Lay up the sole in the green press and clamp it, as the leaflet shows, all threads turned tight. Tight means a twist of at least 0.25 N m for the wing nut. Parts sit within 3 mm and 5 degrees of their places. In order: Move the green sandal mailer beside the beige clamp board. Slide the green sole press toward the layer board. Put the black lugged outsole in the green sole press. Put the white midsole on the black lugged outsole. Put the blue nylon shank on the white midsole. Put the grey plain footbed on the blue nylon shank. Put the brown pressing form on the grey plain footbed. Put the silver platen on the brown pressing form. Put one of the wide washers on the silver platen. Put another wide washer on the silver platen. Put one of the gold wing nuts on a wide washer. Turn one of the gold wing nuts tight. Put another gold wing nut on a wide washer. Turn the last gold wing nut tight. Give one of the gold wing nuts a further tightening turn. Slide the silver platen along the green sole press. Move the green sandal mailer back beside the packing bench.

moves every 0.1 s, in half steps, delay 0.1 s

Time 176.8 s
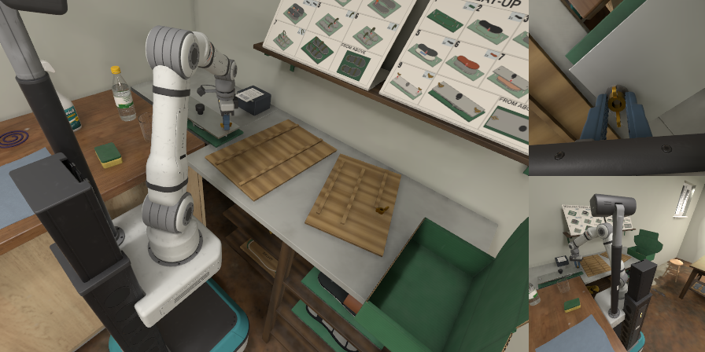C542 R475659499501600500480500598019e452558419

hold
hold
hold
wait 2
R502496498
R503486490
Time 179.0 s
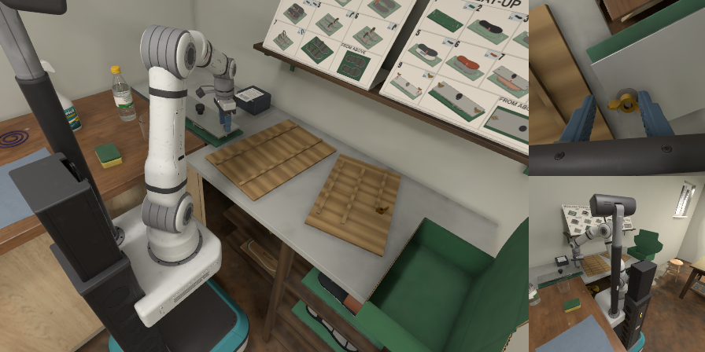C542 R475657497500600500457500590048e452557416

R544500473500488500500
R518500454502488500500
R486500448500488498500
R463500455500488498500
R446500479498488500500
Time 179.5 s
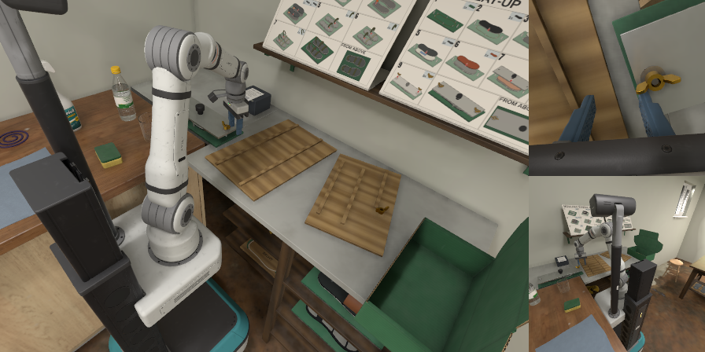C542 R483657491500600501448499585048e454556412

R445500503500488500500
R464500532500488500500
R488500549500488500500
R517500557500488502500
R542500552500488502500
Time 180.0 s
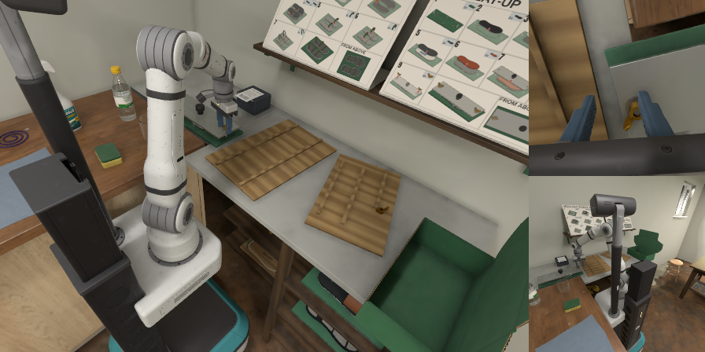C542 R474657493501600500439500579047e451556412

R559500529500488500500
R560502501500488500500
R538500470502488500500
R516500452502488498500
R487500446500488498500
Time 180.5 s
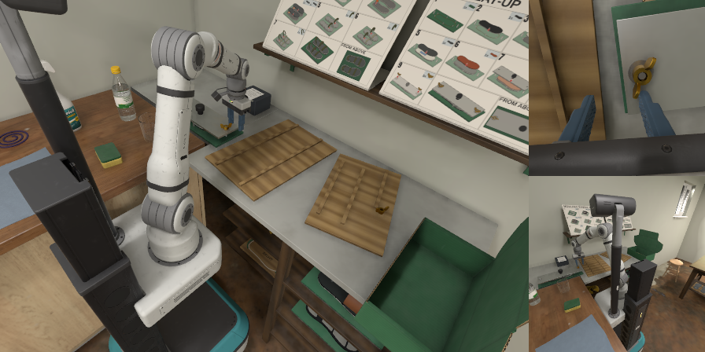C542 R485657497499600500431500572048e456558418

R462500453498488500500
R446500477498488500500
R447500504500488500500
R466500534500488500500
R489500555500488500500
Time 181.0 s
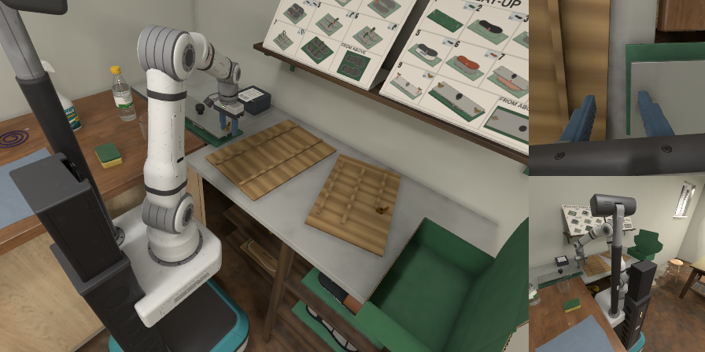C542 R477657490501600500424500565047e451556410

R519500561500488502500
R540500553500488502500
R555502529502488500500
R555500499500488500500
R534500468500488500500
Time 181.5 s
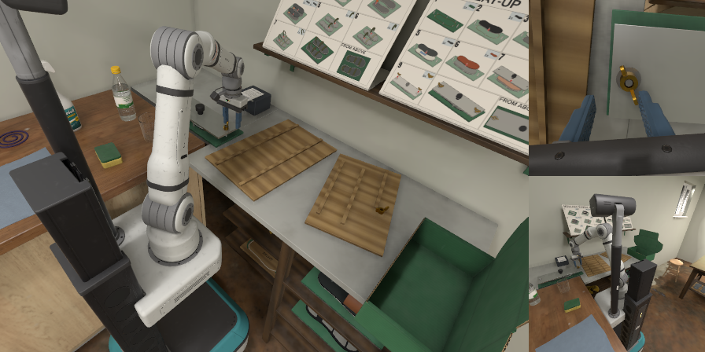C542 R482657501500600500417500556048e455559421

R514500449500488500500
R485500444500488498500
R464500451500488498500
R450500478500488500500
R451500508500488502500
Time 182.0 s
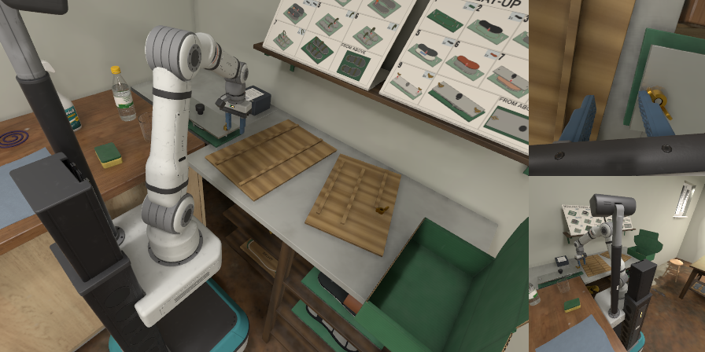C542 R483658491501600501412500547048e454556413

R469500540498486500500
R487500553498488500500
R499500542500492502500
hold
R501500506502500500500
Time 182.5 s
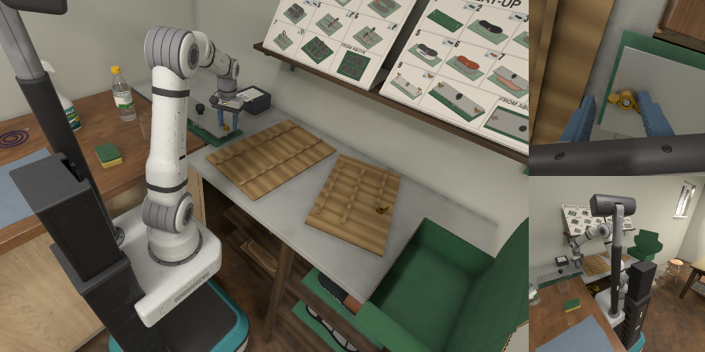C542 R477658498500600499407500538048e453558417

R500500502
hold
R500498500
R502484500
R504472499500502500497
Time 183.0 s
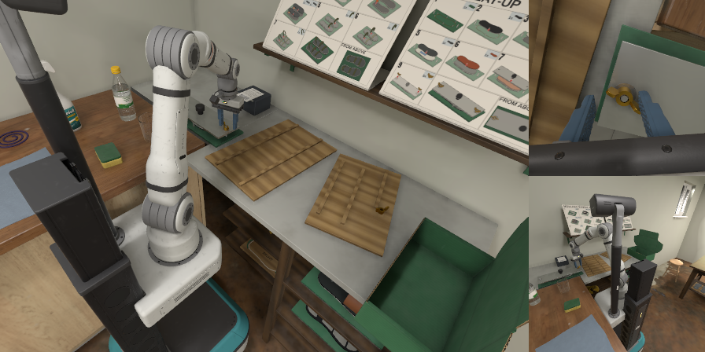C542 R476657499500600500407500538048e453558418

R522468485500504500500
R544472467500510500500
R569478450500514500500
R582484440500518500500
R589488434500520500500
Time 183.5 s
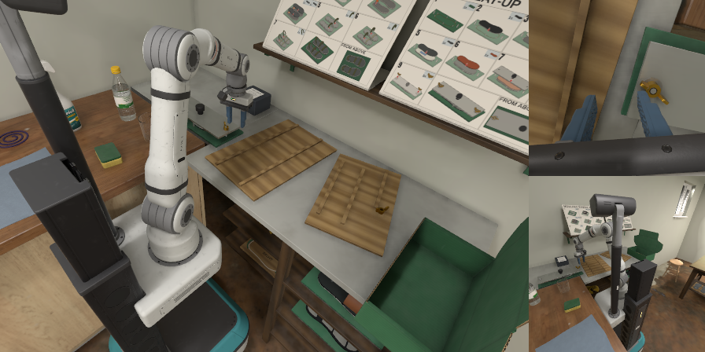C542 R487651491500600500411500545045e454556412

R589488432500520500500
R591488435498520500500
R591488435498520498500
R591490435498520498500
R591492435500518500500
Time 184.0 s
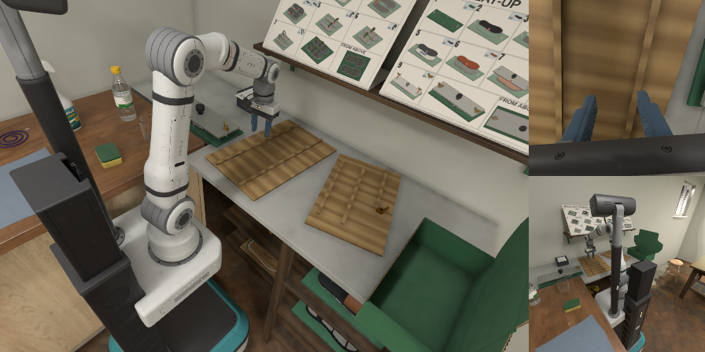C542 R510648475500600500420500560045e457555405

R591494435500520500500
R593496435498520500500
R591498435498520498500
R591500435498520498500
R591504435500520500500
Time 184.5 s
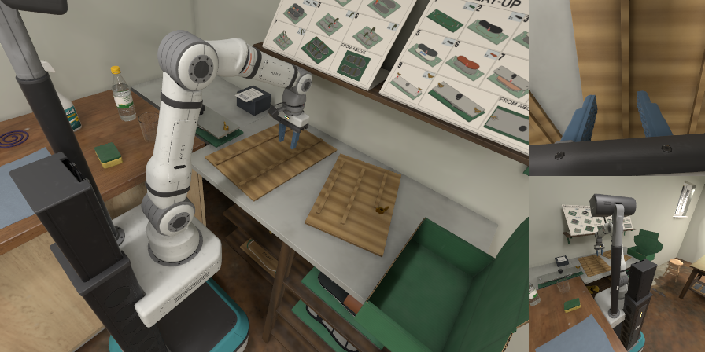C542 R533646458500600501431499573045e464556403

R591506435500518500500
R591508435498520498500
R591510435498520498500
R591510435498520500500
R593512435500518500500
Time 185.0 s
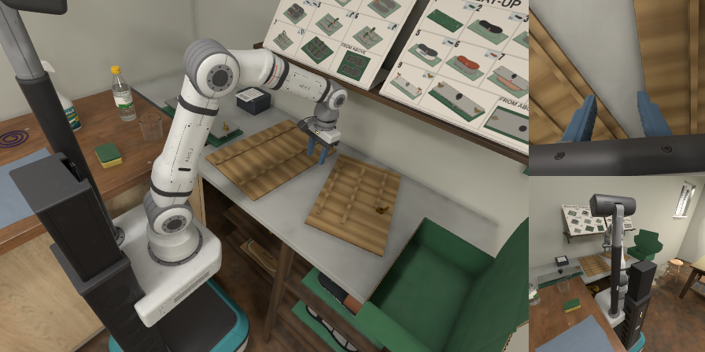C542 R556648441500600500445499583045e475559402

R590514437500520498500
R588516436500520498500
R588518436498520500500
R591520435498518500500
R591522435500518498500
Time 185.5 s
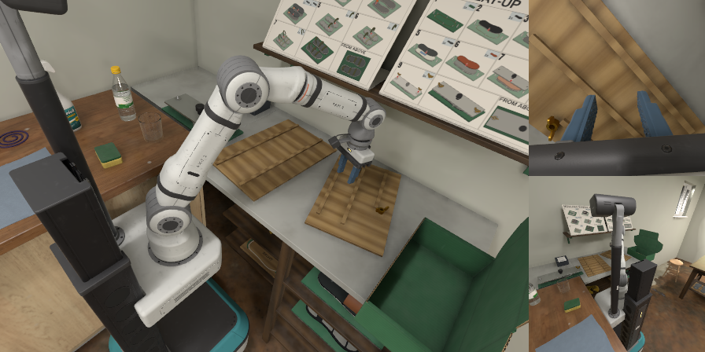C542 R579652425499600500460499592045e492566401

R588522436500520498500
R586522438500520498500
R582520442498518500500
R566516452498514500500
R547510465500510498500
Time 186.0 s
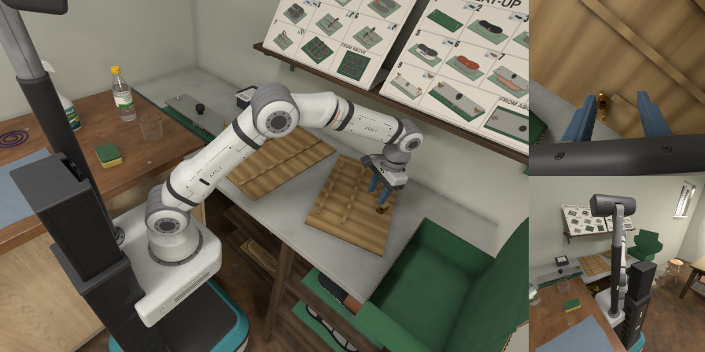C542 R601658409499600500475500597045e509577396

R524506483
hold
hold
hold
R500498500
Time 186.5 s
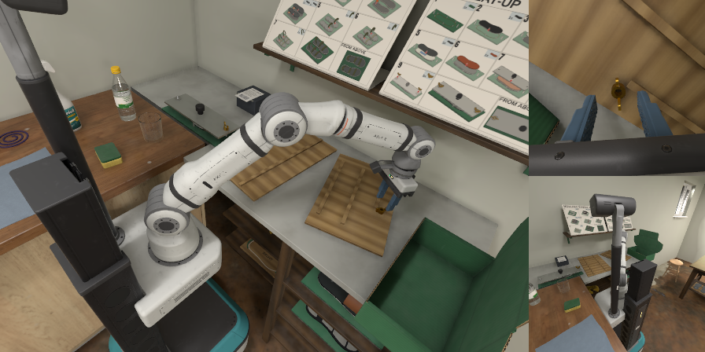C542 R606659405500600501478500598045e515582395

hold
R502508500500500500488
R508524503
R509534505
R505532505
R500526502
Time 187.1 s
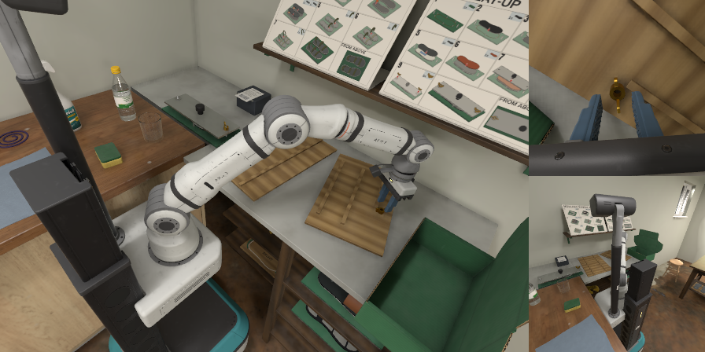C542 R607664406500600500478500598033e516584395

R500524500
R500518500
R500510500
hold
hold
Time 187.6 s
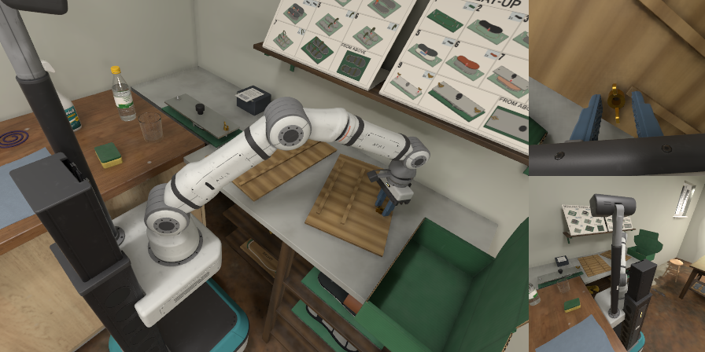C542 R607668406500600500479500598033e517585396

R500500500500498500476
hold
hold
hold
hold
hold
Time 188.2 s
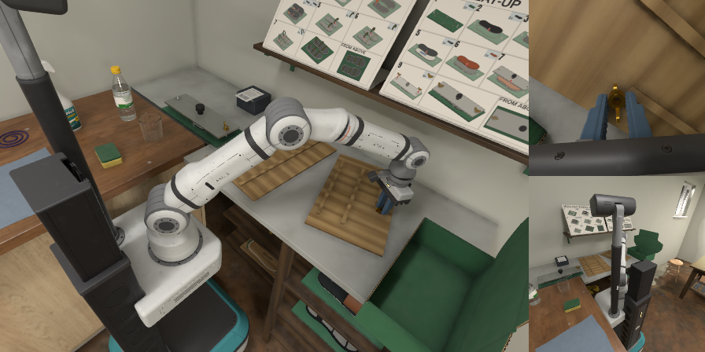C542 R607668406500600500478500597019e517585396

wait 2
R500484500
R496470501
R478462515500494500500
R456464533500486500500
R433468552500478500500
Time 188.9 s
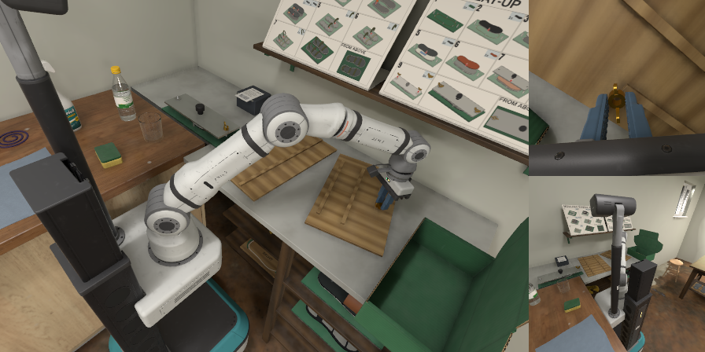C542 R604663408500600501475500597019e515583396

R417474564500472500500
R409478569500470502500
R407478571500470502500
R409478569500470500500
R409478569500470500500
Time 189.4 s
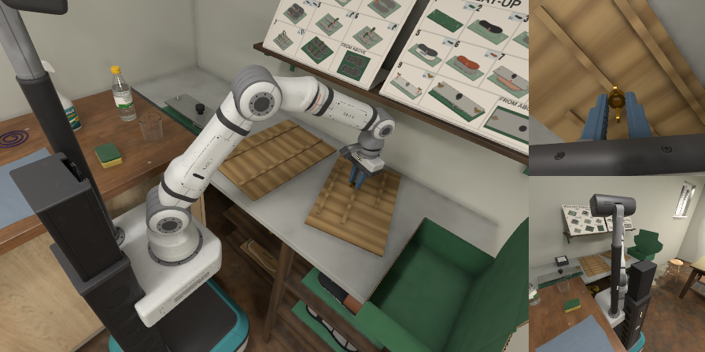C542 R583657425500600500452500588019e499570401

R409478569500470502500
R411478570500470502500
R411478570500470502500
R409478569500470500500
R409480569500470500500
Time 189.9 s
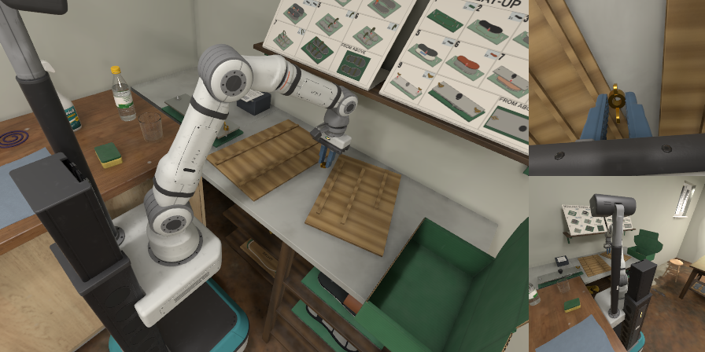C542 R560651443500600500431501572019e482562404

R409482569502470502500
R411484570502470502500
R411484572500470502500
R409484571500470500500
R409486571500470500500
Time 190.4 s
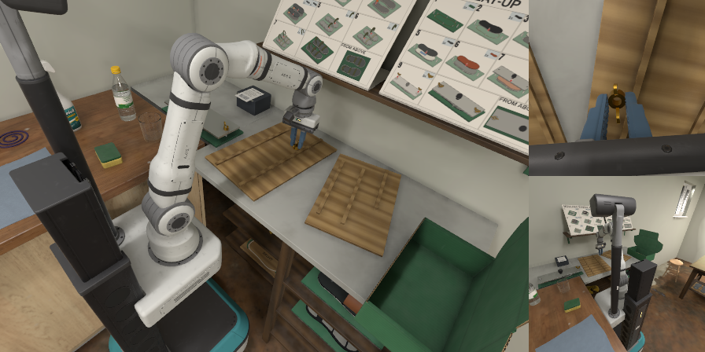C542 R537647461500600500414501551019e469557405

R409488569502470502500
R409490571502470502500
R411492572500470502500
R409492571500468500500
R408494573502468500500
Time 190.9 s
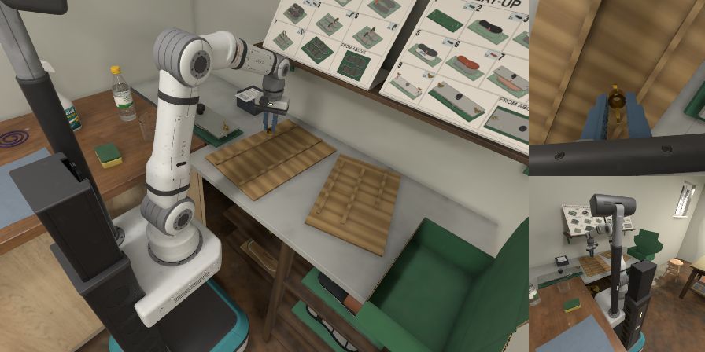C542 R513644479500600499404501527019e460556407

R408494573502470500500
R411496572500470502500
R411500572500470502500
R409500571500470502500
R408502573502470500500
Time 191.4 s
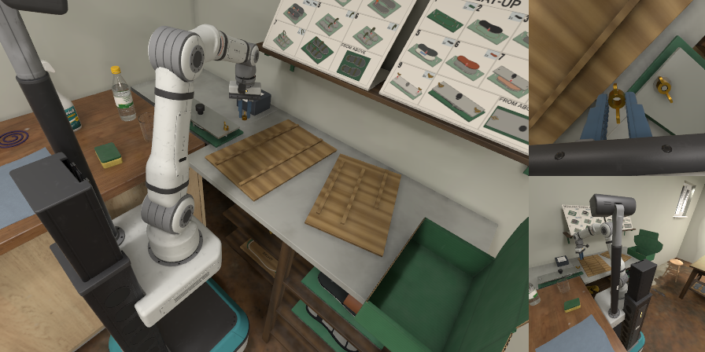C542 R490644497500600500400500499019e456557414

R408502573502470500500
R409504571500470502500
R409506571500470502500
R408508573500468500500
R408508573502468500500
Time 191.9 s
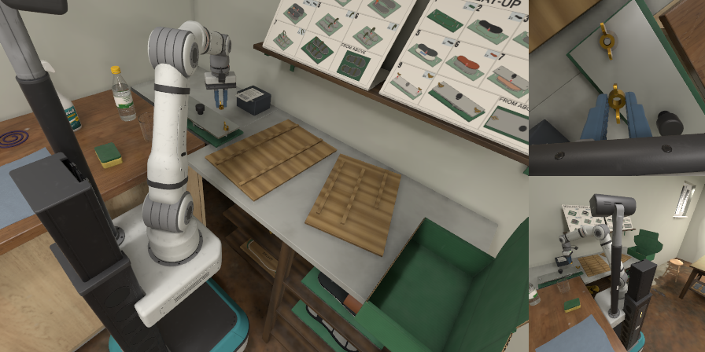C542 R466645515500600499404500473019e451561425

R409510571502470500500
R411512570502470502500
R411514572500470502500
R409514571500470500500
R409516571500470500500
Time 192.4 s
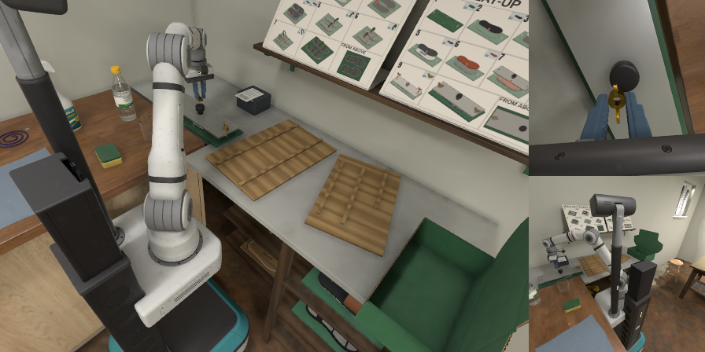C542 R443647534500600500415500448019e444568440

R409516571502470500500
R411518572502470502500
R411518570500470500500
R415518564500472500500
R431514552502478500500
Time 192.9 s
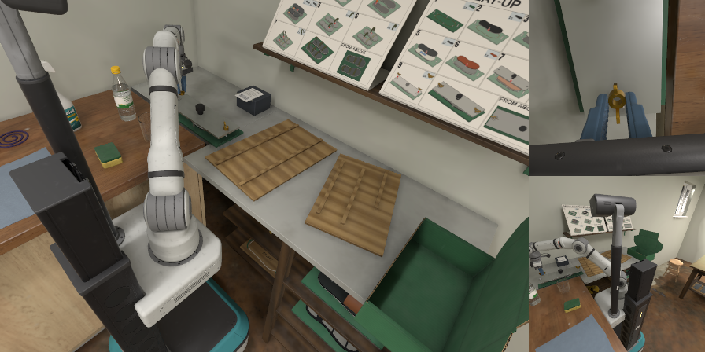C542 R420652551501600499432500427019e434583458

R451510536502484502500
R475504519
hold
R500498502500500500500
hold
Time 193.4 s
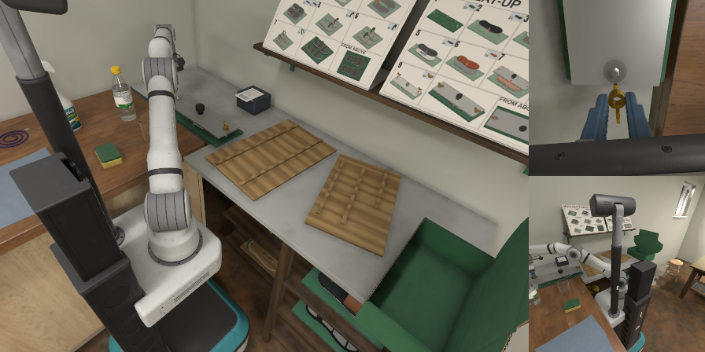C542 R411654558500600500439500421019e428594466

hold
R516502488
R529504477
R529506477
R518510486
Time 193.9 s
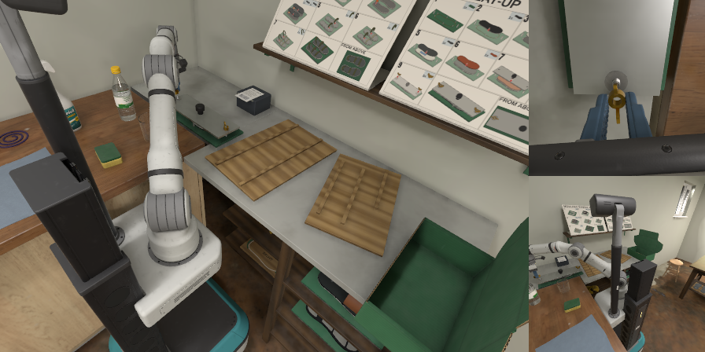C542 R415654555500600500439500421019e430591464

R507514495
R502512498
R500510500
R498510500500508500500
R500506500500546500500
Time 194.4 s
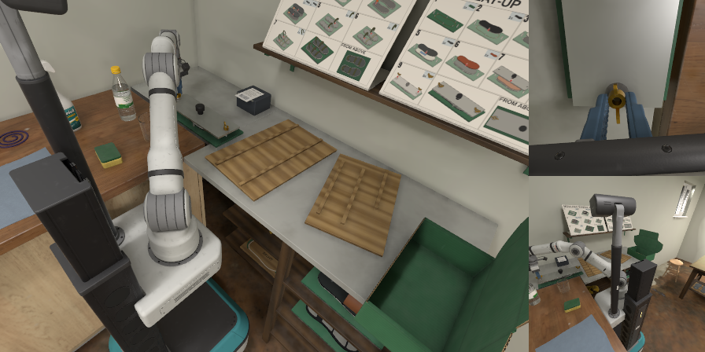C542 R416658554500600500439500421019e431589463

R500504500502588500500
R500504500502612500500
R500504500502618500500
R500504500500620500500
R500504500500620500500
